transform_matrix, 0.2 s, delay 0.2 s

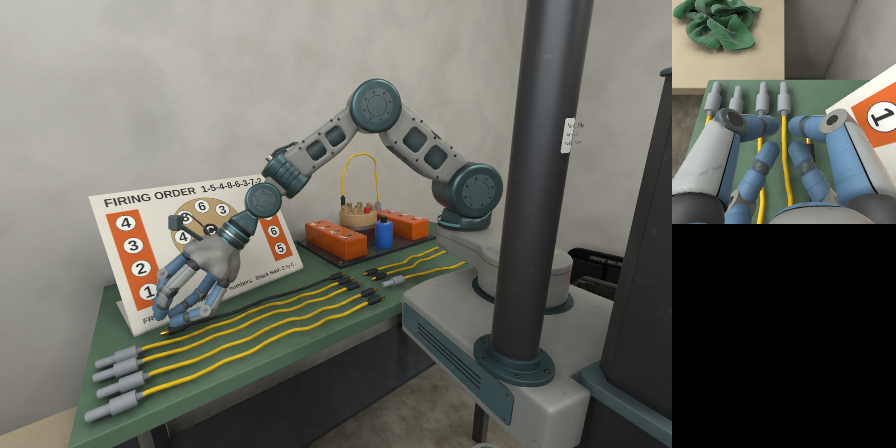R 280 597 68, -15 73 -66, 79 -31 -53, 22, tips 0 -21 158, 20 0 158, 0 20 157, -21 0 157. Base. Camera -284 476 355, 90 -33 -27, -36 -93 -5
matrix: 0.595 0.789 -0.154 0.280 0.605 -0.314 0.732 0.597 0.529 -0.529 -0.664 0.068; gripper: 0.022; thumb: 0.000 -0.021 0.158; index: 0.020 0.000 0.158; middle: 0.000 0.020 0.157; ring: -0.021 0.000 0.157
base: 0.000 0.000 0.000

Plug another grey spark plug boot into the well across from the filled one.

matrix: 0.594 0.790 -0.154 0.278 0.602 -0.309 0.737 0.603 0.535 -0.530 -0.658 0.062; thumb: 0.000 -0.020 0.158; middle: 0.000 0.021 0.158
